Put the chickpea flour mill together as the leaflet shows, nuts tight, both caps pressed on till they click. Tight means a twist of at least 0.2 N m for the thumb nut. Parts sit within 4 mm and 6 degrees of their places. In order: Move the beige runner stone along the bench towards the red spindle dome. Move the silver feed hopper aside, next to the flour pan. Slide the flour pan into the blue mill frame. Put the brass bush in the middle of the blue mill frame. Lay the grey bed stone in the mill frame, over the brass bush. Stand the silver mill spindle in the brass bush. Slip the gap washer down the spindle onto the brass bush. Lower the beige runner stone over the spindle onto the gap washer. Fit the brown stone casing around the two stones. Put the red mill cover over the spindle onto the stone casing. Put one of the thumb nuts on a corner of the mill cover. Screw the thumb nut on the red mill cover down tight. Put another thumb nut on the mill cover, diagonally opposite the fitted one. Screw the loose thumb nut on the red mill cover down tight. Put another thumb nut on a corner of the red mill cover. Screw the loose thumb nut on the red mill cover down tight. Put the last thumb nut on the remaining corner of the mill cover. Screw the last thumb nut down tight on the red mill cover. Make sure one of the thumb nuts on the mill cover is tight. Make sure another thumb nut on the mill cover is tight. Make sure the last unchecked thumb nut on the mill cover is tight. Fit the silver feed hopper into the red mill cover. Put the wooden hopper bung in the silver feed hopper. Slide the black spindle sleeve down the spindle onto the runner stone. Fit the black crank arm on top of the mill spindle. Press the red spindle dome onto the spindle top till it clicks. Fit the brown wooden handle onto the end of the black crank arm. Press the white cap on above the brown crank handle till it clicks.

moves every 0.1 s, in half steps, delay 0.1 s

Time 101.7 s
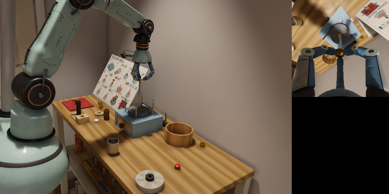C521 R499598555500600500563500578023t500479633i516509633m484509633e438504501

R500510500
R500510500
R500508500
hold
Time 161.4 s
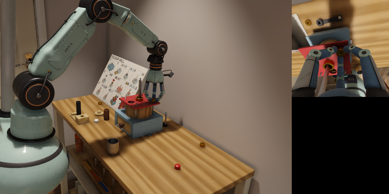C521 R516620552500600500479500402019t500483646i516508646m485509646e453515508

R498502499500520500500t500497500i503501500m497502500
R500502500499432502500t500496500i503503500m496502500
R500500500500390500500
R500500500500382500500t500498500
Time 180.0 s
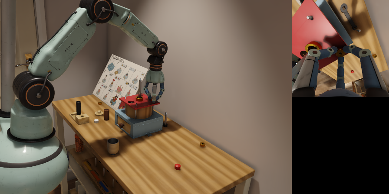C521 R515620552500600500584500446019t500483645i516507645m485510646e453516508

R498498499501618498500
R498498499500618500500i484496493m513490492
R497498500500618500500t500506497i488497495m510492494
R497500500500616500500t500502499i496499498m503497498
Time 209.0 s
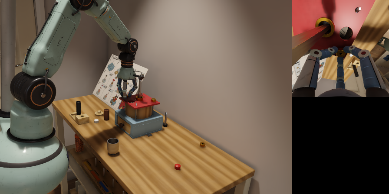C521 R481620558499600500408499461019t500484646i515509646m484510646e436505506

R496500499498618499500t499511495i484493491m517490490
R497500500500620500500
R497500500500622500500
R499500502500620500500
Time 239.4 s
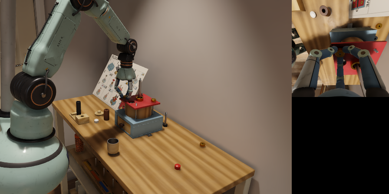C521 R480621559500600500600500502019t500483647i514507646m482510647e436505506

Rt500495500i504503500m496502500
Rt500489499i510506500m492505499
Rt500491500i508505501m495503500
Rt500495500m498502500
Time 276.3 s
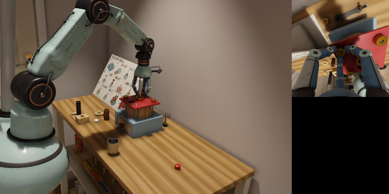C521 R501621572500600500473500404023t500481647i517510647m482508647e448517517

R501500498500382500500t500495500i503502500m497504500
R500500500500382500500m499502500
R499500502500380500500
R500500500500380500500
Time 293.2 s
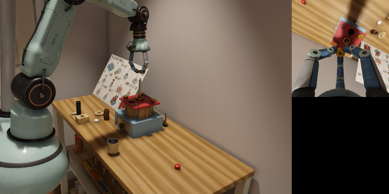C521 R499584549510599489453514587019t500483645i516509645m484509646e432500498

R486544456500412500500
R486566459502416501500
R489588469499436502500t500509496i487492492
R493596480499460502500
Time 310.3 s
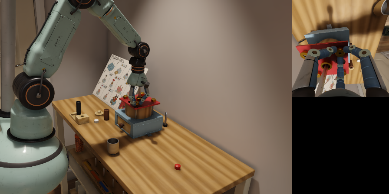C521 R494620537500600500400500504020t500482645i515508645m484510645e439503498

R500500500500618500500t500508497i487494494m511492495
R500500500500620500500t500509496i485493493m512491494
R502500501500620500500t500510495i485492492m513490493
R501500498500620500500
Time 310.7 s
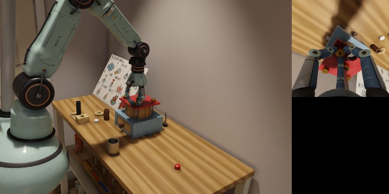C521 R494620537500600500440500580019t500482645i515509646m485510645e439503498

R501500498499620502500
R501500498499618502500i484492492m512490493
R501500498500618500500
R501500498500620500500
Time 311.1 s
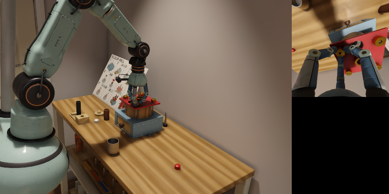C521 R494620537500600500536500593019t500483645i516508646m485510645e439503498

R501500498500620500500
R501500498500620500500
R500500497500618500500t500505498i492496496m506495497
R500500497502620501500t500501500i500501500m500501500
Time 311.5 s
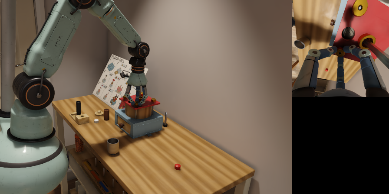C521 R495620538500600500591500541019t500482645i515508646m485509645e439503498

R500500497502566501500t500498500i502501500m498501500
R500500497500470500500t500497500i503502500m497502500
R500500500498404499500m497501500
R500500500500384500500
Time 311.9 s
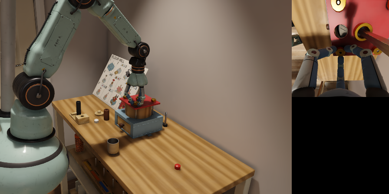C521 R495620537500600501600500503024t500480646i518510646m483511645e439503498

R500500500500380500500t500499500i501501500
R500500500500380500500t500498500i502501500m498500500
R500500500500382500500t500498501m498500501
R500500500500382500500t500498501i501501501
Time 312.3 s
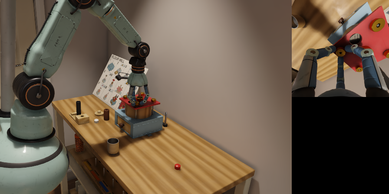C521 R495620537500600500552500586029t500477646i520511646m481512646e439503498

R500500500500380500500
R500500500501380498500i500501500m499500500
R500500500501382498500
R500500500500380500500
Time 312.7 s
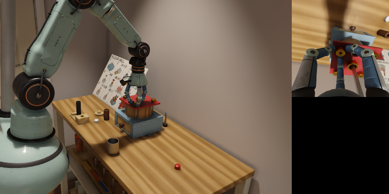C521 R495620537500600501466499594032t500476647i521512647m479512646e439503498

R500500500500380500500t500505500i492495500m509495500
R500500500501382498500i491495500
R500500500501380498500t500505500i496497500m504498500
R500500500498380499500t500505500i500500499m500501499
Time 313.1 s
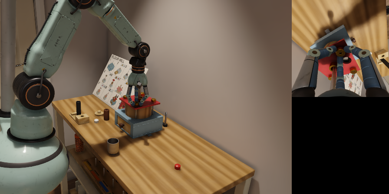C521 R495620537500600501405499531022t500480647i516510647m483508648e439503498

R500500500498408499500t500502499i496497498m506499498
R500500500500454500500t500506497i489493495m513495495
R498500499t500510494i483490491m519491491
Rt500512494i482489490m520491489
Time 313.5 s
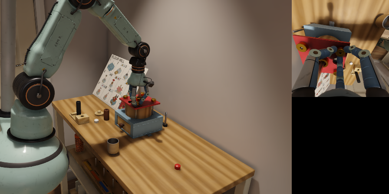C521 R495620537500600500402500478020t500482646i515509647m483508647e439504498

Ri482490490
R501500498500528500500
R501500498500574500500m519493490
R500500500500608500500
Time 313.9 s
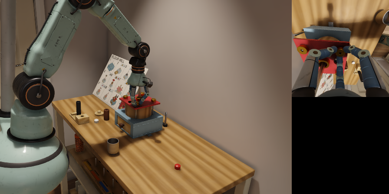C521 R495620537500600500400500494019t500482646i515509646m484507647e439504498

R500500500500618500500
R501500498500620500500
R501500498500620500500
R500500500499620502500
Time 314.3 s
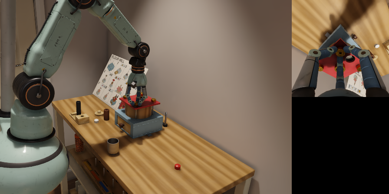C521 R495620537500600501432500573019t500482646i515508647m484508647e439503498

R500500500499620502500i482492490m518491490
R498500499500620500500
R498500499500618500500
R500500500500620500500
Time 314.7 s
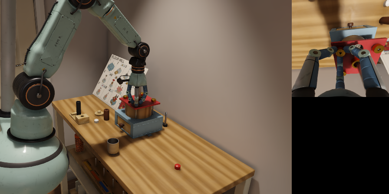C521 R495620537500600500514500599019t500482646i515509647m484508647e439503498

R500500500500620500500
R500500500500620500500
R501500498502618501500
R501500498502618501500t500506498i490496496m510496496
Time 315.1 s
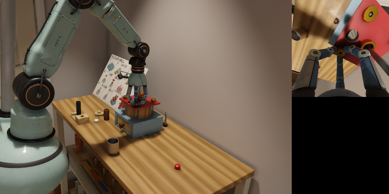C521 R495620537500600500586500551019t500482646i515509647m484507647e439503498

R500500500499620502500t500501500i499500500m500500501
R500500500499568502500t500498500i501501500m498501500
R500500500500470500500t500496500i503502500m496502500
R500500500501404498500t500494499i505504499m495503499
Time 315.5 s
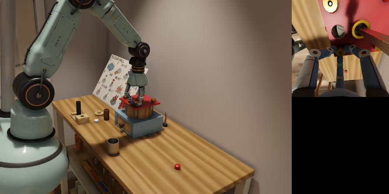C521 R495620537499600500600501494023t500480646i517509647m483508647e439504498

R500500500501382498500t500495500i505503499m495504499
R500500500500380500500t500498500i503502500m498503500
R500500500500382500500
R500500500500380500500
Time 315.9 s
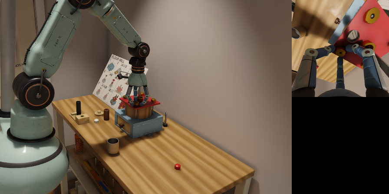C521 R495620537500600501569500572033t500475646i522513647m478512647e439503498

R500500500500382500500
R500500500500380500500
R500500500501380498500
R500500500501382498500
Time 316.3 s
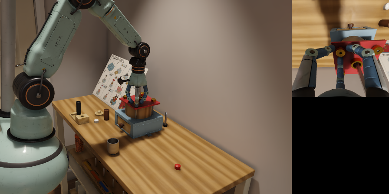C521 R495620537499600500487499599033t500476646i522513647m479513647e439504498

R500500500498382499500
R500500500498380499500t500510501i490494500m509494500
R500500500500380500500t500502499i495497498m505497498
R500500500501380498500t500503500i496498500m504498500
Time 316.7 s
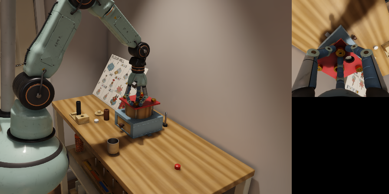C521 R495620537500600500414500552024t500480647i518510647m482510647e439504498

R500500500501382498500t500502499i498499499m503499499
R500500500500408500500t500508498i491495497m509495497
R500500500500454500500t500512495i486491492m516492492
Rt500511495i486491492
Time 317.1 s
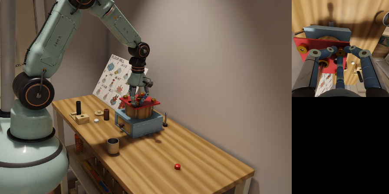C521 R495620537500600500402500480020t500482646i515510646m483509647e439503498

hold
Ri487491493
R500500500500528500500
R500500500500574500500
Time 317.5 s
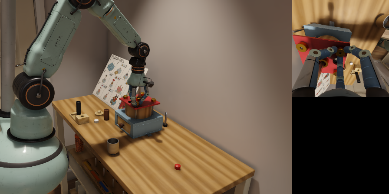C521 R495620537500600500402500481019t500483646i515509646m483509647e439503498

R500500497499606502500
R500500497499618502500t500509496i488493494m513493493
R500500500500620500500t500510496i486492493m514492493
R498500499500620500500t500512495i485491492m516491491
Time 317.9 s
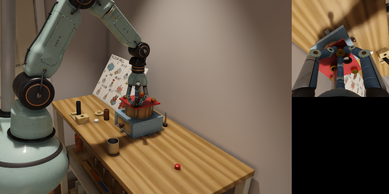C521 R495620537500600500417500556019t500483646i516509646m484509646e439504498

R498500499500618500500i483491491m516490491
R500500500499618502500
R500500500500618503500
R500500500502622501500
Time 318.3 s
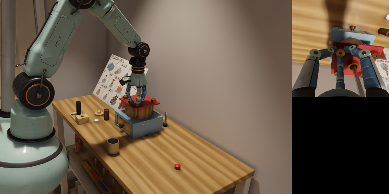C521 R495620537500600500492500600019t500483646i515509646m484509646e439504498

R500500500500620500500
R500500500500620500500
R500500500500618500500
R500500500500620500500
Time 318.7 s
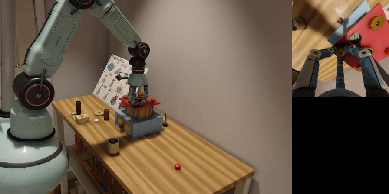C521 R495620537500600500573500568019t500483646i516509646m484509646e439504498

R500500500500620500500t500506497i491496496m508495496
R500500500500620500500t500501500i499500500m500500501
R500500500500566500500t500498500i502501500m498501500
R500500500500472500500t500496500i503502500m496502500
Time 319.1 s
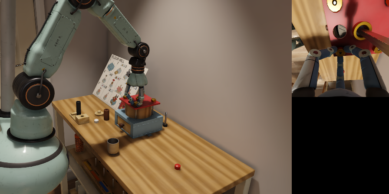C521 R494620537500600500600500491021t500482647i517509647m483509647e439503498

R500500500500404500500t500495499i504503499m496502499
R500500500500382500500t500495500i504503500m496503500
R500500500500382500500i502501500m498502500
R500500500500380500500
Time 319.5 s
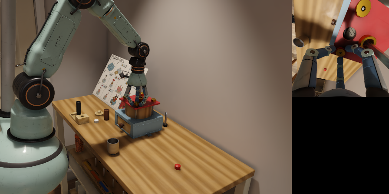C521 R494620537500600500584500555032t500476646i521512646m479512647e439503498

R500500500500380500500
R500500500500382500500
R500500500500380500500
R500500500500380500500
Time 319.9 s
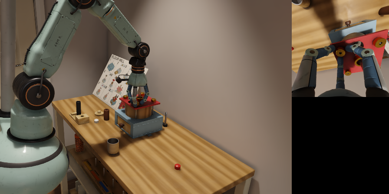C521 R494620537500600500509500600033t500475646i521512646m479512647e439503498

R500500500500382500500
R500500500501380498500
R500500500501380498500t500511500i491495500m509495500
R500500500500380500500t500503499i496498498m504497498
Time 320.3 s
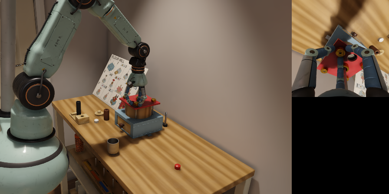C521 R495620537500600501428499570032t500476646i521512646m479512647e439503498

R500500500500380500500t500503500i497498500m503498500
R500500500501380498500t500502499i498499499m503499499
R500500500501408498500t500508498i492495497m510495497
R500500500500456500500t500512495i486491493m516492492
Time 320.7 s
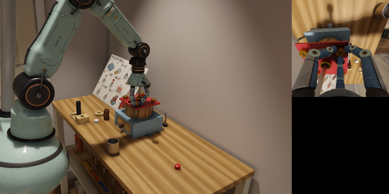C521 R495620537500600501401500489022t500481646i516510646m483509647e439503498

Rt500513494i485490491m517491491
Rm516491491
Ri486490492
R500500500500526500500
R500500500500574500500
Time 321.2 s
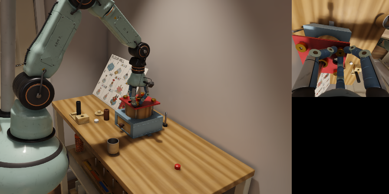C521 R494620537499600501402500479019t500482646i514510646m485509646e439504498

R501500498500608500500
R501500498499616502500
R501500498499618502500m514489492
R501500498499620502500
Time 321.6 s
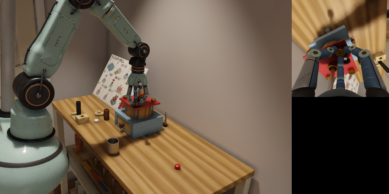C521 R494620537500600501411499546019t500483646i515509646m485510646e439504498

R500500500500620500500
R501500498500620500500
R501500498499620502500
R501500498499618502500
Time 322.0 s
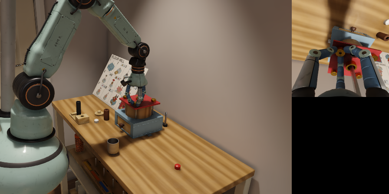C521 R495620537500600501481499598019t500483646i515509646m485509646e439503498

R500500497500620500500
R498500499500620500500
R498500499499620502500m513488492
R501500498499620502500
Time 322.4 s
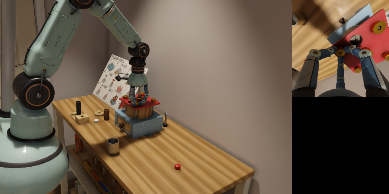C521 R495620537500600500565500576019t500483646i515509646m485509646e439503498

R501500498500620500500t500506497i492495496m507494496
R498500499500620500500t500501500i499500500m500501500
R498500499500566500500t500498500i502501500m498502500
R500500500500470500500t500496500i503502500m496502500
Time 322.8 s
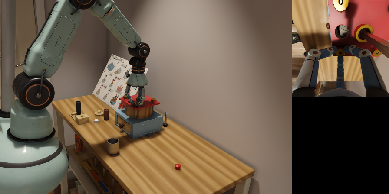C521 R495620537500600500600500508020t500482646i516509646m485509646e439504498

R500500500500404500500i503502500
R500500500500382500500
R500500500500382500500t500499500m498501500
R500500500500380500500t500499500i501501500m498501500
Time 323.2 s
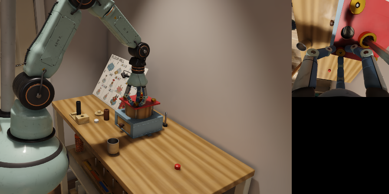C521 R495620537500600500589500545028t500478646i519511646m481512646e439504498

R500500500500380500500t500498500
R500500500500380500500
R500500500500380500500i501500500m499500500
R500500500500382500500
